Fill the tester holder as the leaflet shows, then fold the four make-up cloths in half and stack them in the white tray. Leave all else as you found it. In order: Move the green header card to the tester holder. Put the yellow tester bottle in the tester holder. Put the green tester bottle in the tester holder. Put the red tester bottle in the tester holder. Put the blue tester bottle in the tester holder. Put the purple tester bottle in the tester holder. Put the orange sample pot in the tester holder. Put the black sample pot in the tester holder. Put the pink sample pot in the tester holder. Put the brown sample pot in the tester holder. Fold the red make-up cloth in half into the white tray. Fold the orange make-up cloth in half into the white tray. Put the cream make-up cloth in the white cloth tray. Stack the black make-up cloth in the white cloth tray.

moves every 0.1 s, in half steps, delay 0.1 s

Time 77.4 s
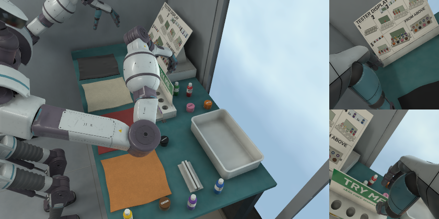C544 R505680504509600502592491538046t521525653i530591654m506591654e487672383 L417680620500600500407500463119t521513652i530370654m506370654e300688592

R481508399496490501500e486502396
R481508399497490503500e479502396
R481506399497492503500e475498395
R481508399496492501500
R481510399494492502500
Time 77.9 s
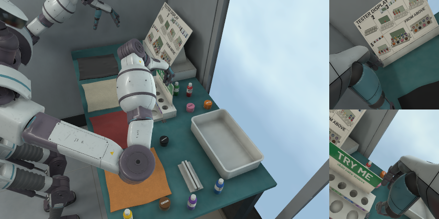C544 R500682478509600501588492546046t521525653i530591654m506591654e482672355 L417680620500600500407500463119t521513652i530370654m506370654e300688592

R481508399497492503500
R481506401497490503500
R481508399496490501500e447476386
R481508399496492501500e441468386
R481508399496492501500e432462384
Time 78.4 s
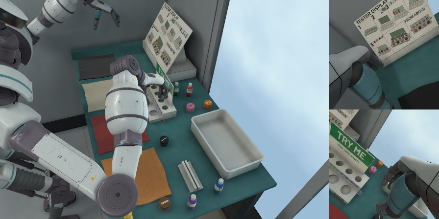C544 R496684453509600498584493553046t521525653i530591654m506591654e469668326 L417680620500600500407500463119t521513652i530370654m506370654e300688592

R481506401497492503500
R481506401497490503500
R481506401496490501500
R481506399498492501500
R481508399498492501500
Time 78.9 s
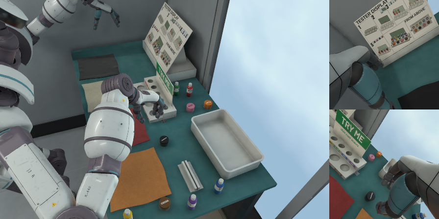C544 R491686427509600496580495560046t521525653i530591654m506591654e447654298 L417680620500600500407500463119t521513652i530370654m506370654e300688592

R479508400497492503500
R479506402497492503500
R481506401498490501500
R481506401498490501500e368384448
R481506399498492501500e371390465
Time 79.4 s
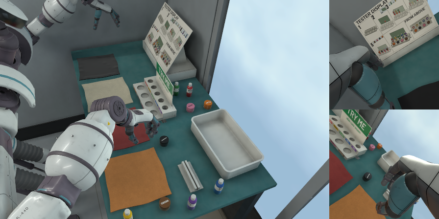C544 R486687402509599494575497567046t521525653i530591654m506591654e415625279 L417680620500600500407500463119t521513652i530370654m506370654e300688592

R481506399499492502500e377398480
R481508399497492503500e385402490
R481508401496488501500e393416498
R481510401496484501500e404430506
R483514401496488501500e412444507
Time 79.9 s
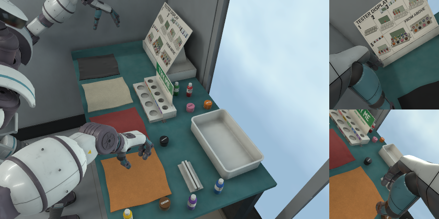C544 R480689376509599493568499573046t521525653i530591654m506591654e386602276 L417680620500600500407500463119t521513652i530370654m506370654e300688592

R484522403498494501500e423460508
R487532406e435478505
R488540410501498502500
R491550421499496502500
R495552435
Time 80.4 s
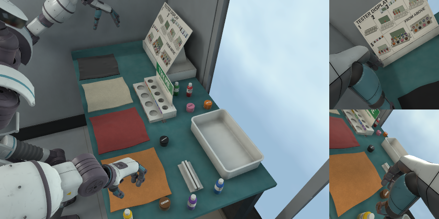C544 R477697352509599493564499577046t521525653i530591654m506591654e370597277 L417680620500600500407500463119t521513652i530370654m506370654e300688592

R496544453498498501500
R498532465
R499516482500498500500
R498506494
hold
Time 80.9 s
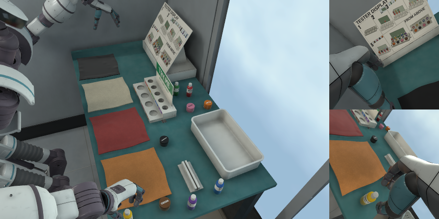C544 R476705343510599493563500578046t521525653i530591654m506591654e368600276 L417680620500600500407500463119t521513652i530370654m506370654e300688592

hold
R501504502t500501500i500499500m500499500
R499508502t500505500i500495500m500495500
R497512505
R496516507i500495500m500495500
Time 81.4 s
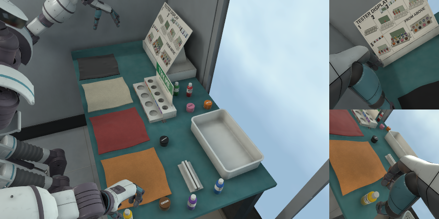C544 R476706343510599493563500578041t521528653i530589655m506589654e369600276 L417680620500600500407500463119t521513652i530370654m506370654e300688592

R496520507498500501500t500503500i500497500m500497500
R498522507t501503500i500497500m500499500
R497522505t500499500i500499500m500499500
R497522503t500499500
R498522501t501507499i500495499m500497499
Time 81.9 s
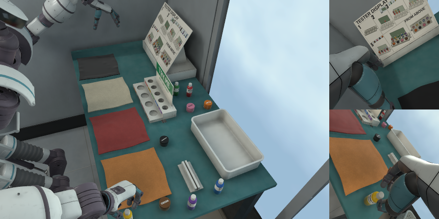C544 R475711345509599492563501578033t521531653i530584654m506585654e373599276 L417680620500600500407500463119t521513652i530370654m506370654e300688592

R500520500t500500501i500500501m500499500
R500516500t500502500i500498500
R500510500t499497501i500503501
R500506500t500499500
Ri500502500
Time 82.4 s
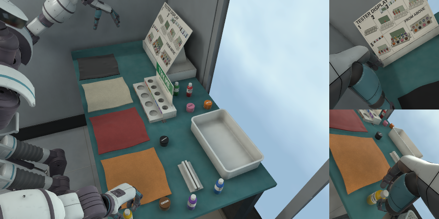C544 R475716345509599492563501578031t521532653i530583655m506584654e376600276 L417680620500600500407500463119t521513652i530370654m506370654e300688592

hold
hold
Rt500502500i500497500m500499500
Rt500505500i500494500m500496500
hold
Rt500504500i500494500m500495500
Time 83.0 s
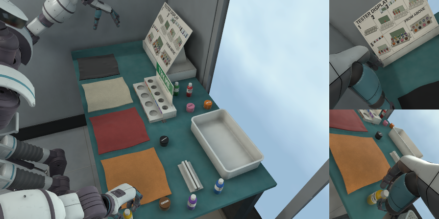C544 R475716345509599492563501578024t522536653i530579655m506581654e376600276 L417680620500600500407500463119t521513652i530370654m506370654e300688592

Rt500504500i500494500m500495500
Rt500504500i500494500
Rt500504500i500494500m500495500
Rt500504500i500494500m500495500
Rt500504500i500494499m500495500
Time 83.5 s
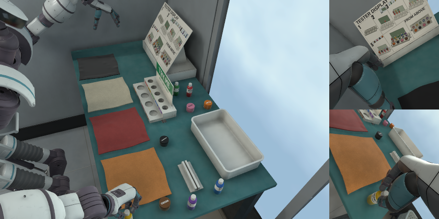C544 R475716345509599492563501578011t522541653i530571655m506573655e376600276 L417680620500600500407500463119t521513652i530370654m506370654e300688592

Rt500499500i500499499m500498500
Rt500505498i500496498m500499499
Rt501511497i500494498m500498499
Rt501514496i499492498m500497498
Rt501512497
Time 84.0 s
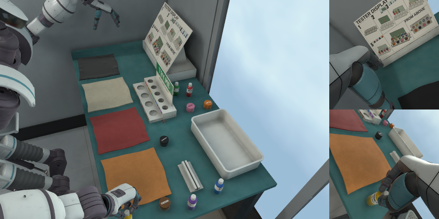C544 R475716345509599492563501578008t522543653i530569654m506573655e376600276 L417680620500600500407500463119t521513652i530370654m506370654e300688592

Rt501512497i499492498m500495498
Ri500492497
hold
R500498500t502513496
R500486500
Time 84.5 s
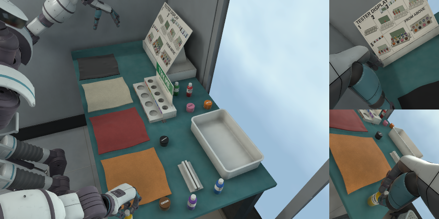C544 R475716345509599492563501578007t521543653i530567654m505573654e376600276 L417680620500600500407500463119t521513652i530370654m506370654e300688592

R500470500t502514496i499492498m501494498
R500450500e467496501
R501436502e461494501
R502426514e470492503
R505426530
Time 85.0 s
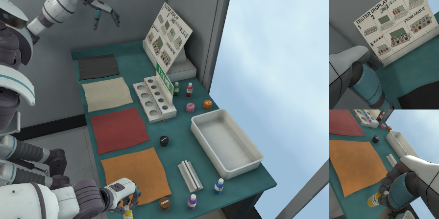C544 R475703345510599492563501578006t521543653i530567655m506573655e369598277 L417680620500600500407500463119t521513652i530370654m506370654e300688592

R508444550500496500500
R512466561501490502500
R512486569501482502500
R511496574501478502500
R513498578500478500500
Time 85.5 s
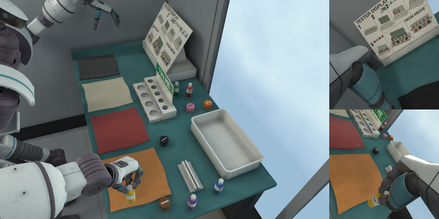C544 R478694361509599492554501584006t521543653i530567655m506573655e378600276 L417680620500600500407500463119t521513652i530370654m506370654e300688592

R512498584502480499500
R514498588502480501500
R514500590501480502500e587558497
R515498587500482500500m500493497e588566503
R514498588502482499500
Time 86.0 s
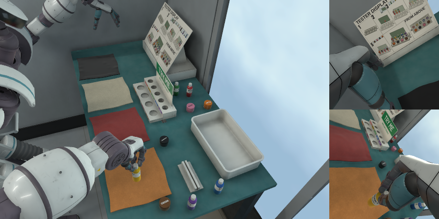C544 R481694383510599494538502592006t521543653i530567655m506573655e399613276 L417680620500600500407500463119t521513652i530370654m506370654e300688592

R514496588502482499500
R514498588501482502500
R514498588501482502500
R514500588500482500500
R514498588500480500500
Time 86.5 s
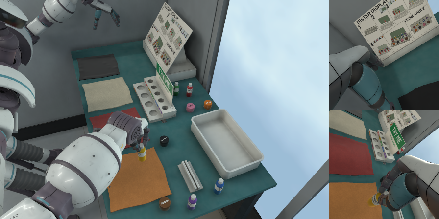C544 R484693406510599496523502597006t521543653i530567655m505573655e423634282 L417680620500600500407500463119t521513652i530370654m506370654e300688592

R514498588500480500500
R514498588500482500500
R512498590500482500500e591572569
R514498588500482500500
R514496588500482500500
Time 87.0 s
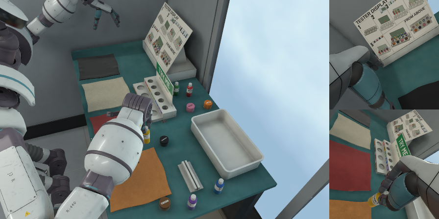C544 R488693428510599498506502600006t521543653i530567655m505573655e447654298 L417680620500600500407500463119t521513652i530370654m506370654e300688592

R514498588500482500500
R514498588500482500500
R514498588500480500500
R514498588502482499500
R514498588502482499500e558524589
